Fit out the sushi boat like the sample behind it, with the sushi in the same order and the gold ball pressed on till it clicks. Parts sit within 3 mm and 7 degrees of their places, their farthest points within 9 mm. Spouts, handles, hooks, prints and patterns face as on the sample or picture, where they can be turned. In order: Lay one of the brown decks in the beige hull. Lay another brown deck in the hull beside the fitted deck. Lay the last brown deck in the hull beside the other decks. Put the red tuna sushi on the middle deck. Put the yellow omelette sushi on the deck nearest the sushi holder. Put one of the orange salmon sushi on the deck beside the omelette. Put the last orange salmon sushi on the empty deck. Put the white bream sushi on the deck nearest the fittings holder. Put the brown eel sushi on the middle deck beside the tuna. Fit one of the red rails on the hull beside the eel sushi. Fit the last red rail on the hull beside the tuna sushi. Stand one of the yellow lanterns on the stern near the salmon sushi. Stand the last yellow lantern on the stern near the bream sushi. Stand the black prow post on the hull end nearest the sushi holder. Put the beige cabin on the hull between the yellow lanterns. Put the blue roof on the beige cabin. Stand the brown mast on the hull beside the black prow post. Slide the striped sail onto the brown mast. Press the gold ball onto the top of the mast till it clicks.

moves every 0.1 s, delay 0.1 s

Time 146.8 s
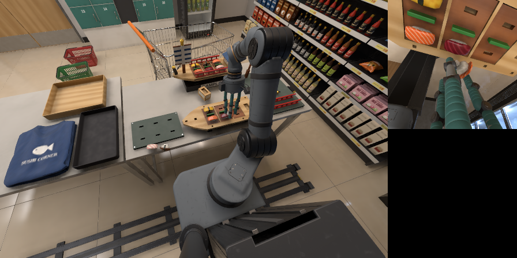C558 R550652370507594466526531592044e550550347

B500496500
hold
hold
B500499500
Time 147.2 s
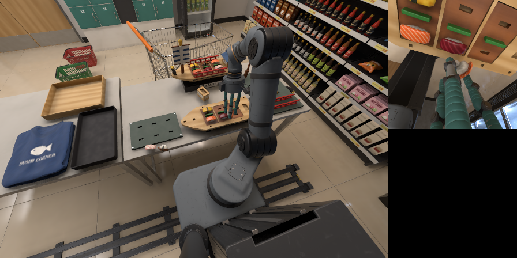C558 R550652370507594466526531592044e550550346

B500497500
B500495500
B500494500
B500493500
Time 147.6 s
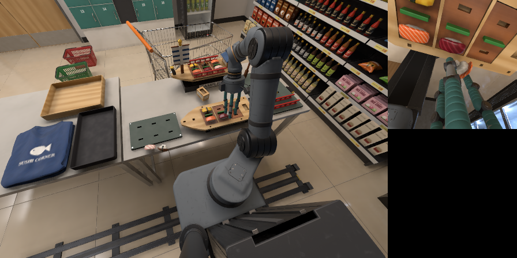C558 R550652370507594466526531592044e550550347

B500492501
B500490501
B500488500
B500487499
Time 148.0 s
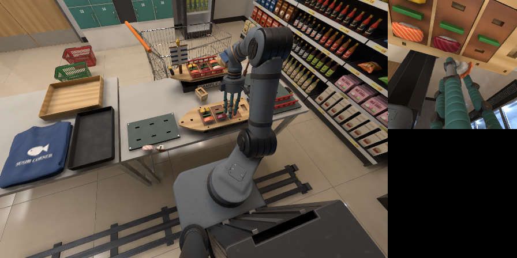C558 R550652370507594466526531592044e551550347

B499487500
B499486500
B501485500
B500484500
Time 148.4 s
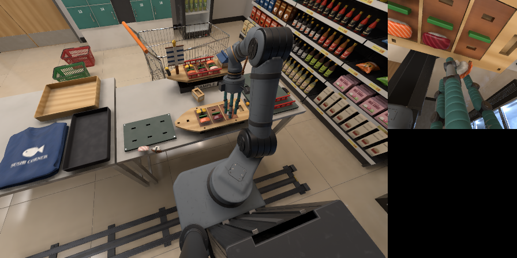C558 R550651371507594467526531592044e550550347

B499484500
B500483500
B500483500
B500483500
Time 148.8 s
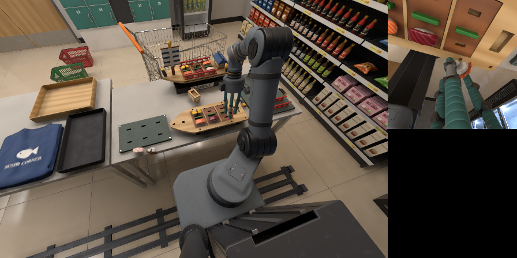C558 R550652370507594466526531592044e550550346

B500484500
B500484500
B500484500
B500484500
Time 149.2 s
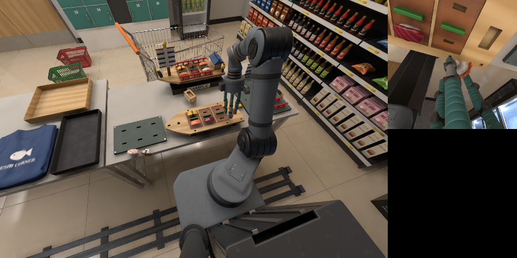C558 R550651370507594466526531592044e551550347

B500485500
B500486501
B500487501
B500488500
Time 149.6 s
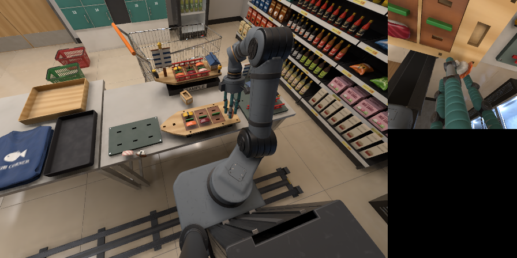C558 R550652370507594466526531592044e550550347

B500489500
B500490500
B500491500
B500493500
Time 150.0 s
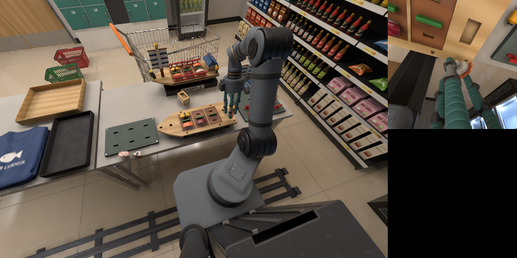C558 R550652370507594466526531592044e550550347

B500495500
B500496500
hold
hold
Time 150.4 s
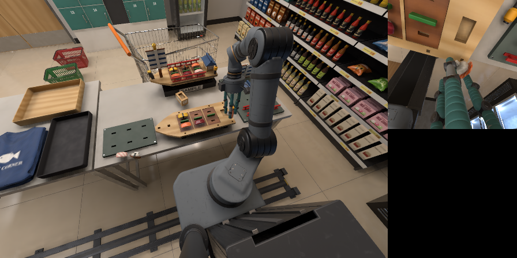C558 R550652370507594466526531592044e550550346

hold
hold
hold
R500501500
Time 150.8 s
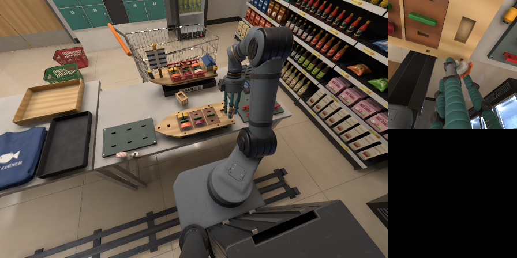C558 R550652370507594466526531592044e550550346

R500508501500502500500
R501516501500503500500
R501518502500503499500
R501516502500503499500
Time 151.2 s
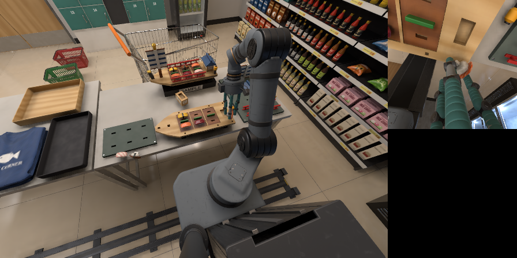C558 R550657371507594466529531591044e550553350

R500509501
hold
hold
hold
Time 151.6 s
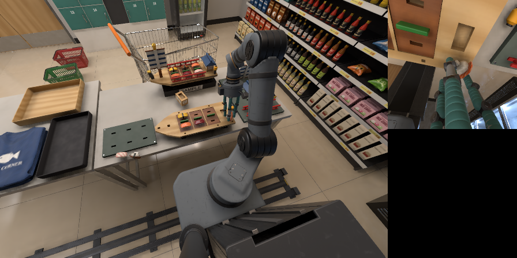C558 R550659371506594466530531590044e550554351

hold
R500501500
R501502500500500501500
R501503500501500501500
R501504500501500501500
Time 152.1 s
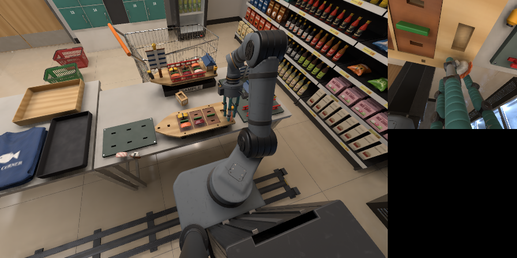C558 R550660371506594466530531590044e551554351

R500504499
R500504500500500501500
R500503500
hold
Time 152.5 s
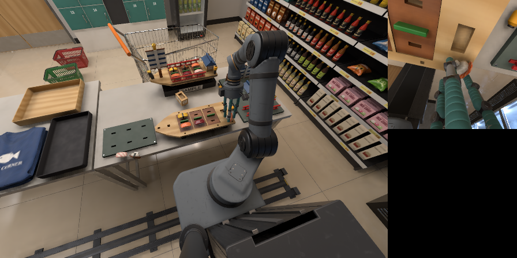C558 R550662371504594466530531590044e551555351

hold
hold
R500500500500499500511
hold
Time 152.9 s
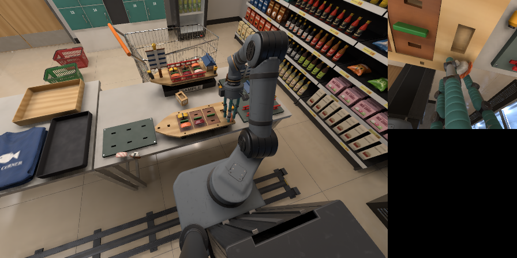C558 R550662371505594466529531590046e551555351

hold
hold
R500494503
R499484506
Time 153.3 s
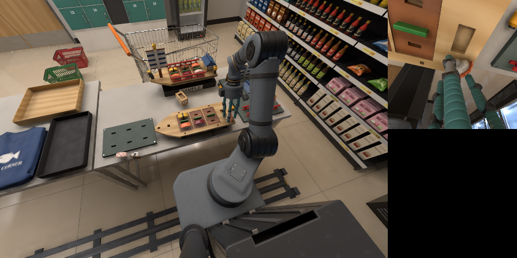C558 R550661371505594467529531591055e551554351

R499478507500503501500
R500478505499507504500
R501483503497510507534
R502489501496513509500
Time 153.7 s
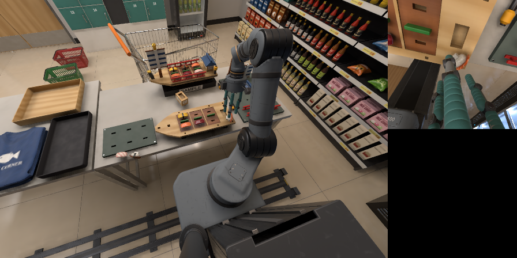C558 R550652374496594465535534587055e554553350

R501493499496516510500
R501495498496516510500
R501497498496516510500
R501498499496516510500
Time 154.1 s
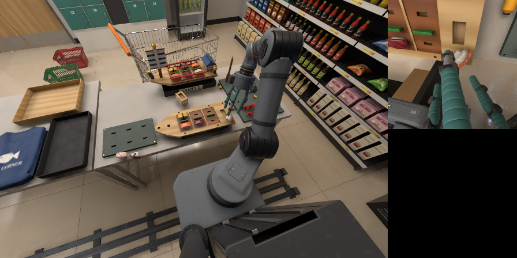C558 R550649373474589463549545575084e563555350

R501499499497516510500
R502499499497516510500
R501499498496516510500
R501499499496516510500
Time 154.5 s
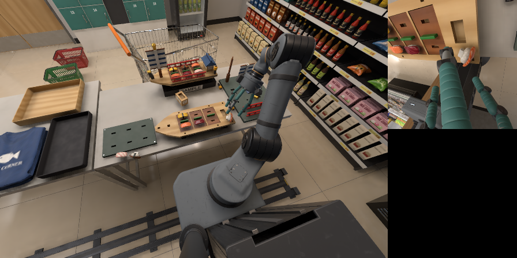C558 R551649373452581467557557558089e572557350

R501499500496516510500
R501499500497515510500
R501499499497515509500
R501498499496516509500
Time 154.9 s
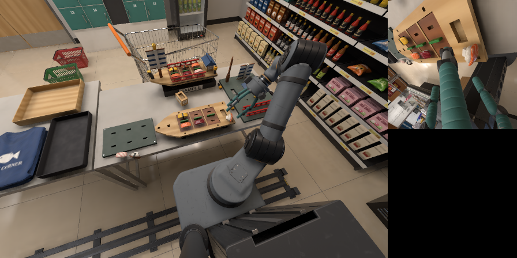C558 R551648373432570478560570538089e581560348

R502498500496516510500
R502499499497516510500
R502499499497516510500
R501498500496516510500
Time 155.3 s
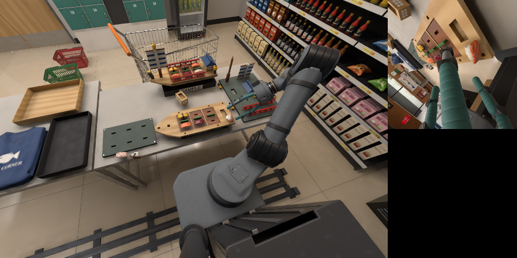C558 R552648373420559492556580522089e590562344

R502498500496516510500
R502499500497515510500
R502499500497515510500
R502499500496516510500
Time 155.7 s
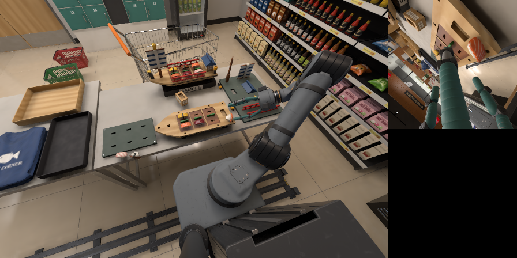C558 R553647373411544511545589503089e598565341

R502504500497514508500
R501513499498509505500
R500514499498505503500
R500508500
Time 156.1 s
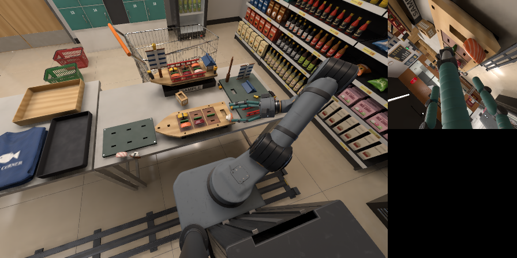C558 R553651373410538521538592495089e604569339

hold
hold
hold
R500504501501499503500
